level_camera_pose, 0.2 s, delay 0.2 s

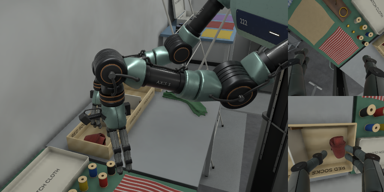R -190 675 967, -7 99 -15, -33 -17 -93, 42, tips 0 -30 146, 12 29 147, -12 29 147. L -79 488 573, 0 100 0, -34 0 94, 126, tips 0 75 145, 12 -74 147, -12 -74 147. Base. Camera 800, -1 50 87, 100 1 0
R452669492493599485467483407042t500500500i500500500m500500500 L480622393500600500466500594126t500500500i500500500m500500500 B500500500

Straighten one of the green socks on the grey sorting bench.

R463660494496600492474491404042
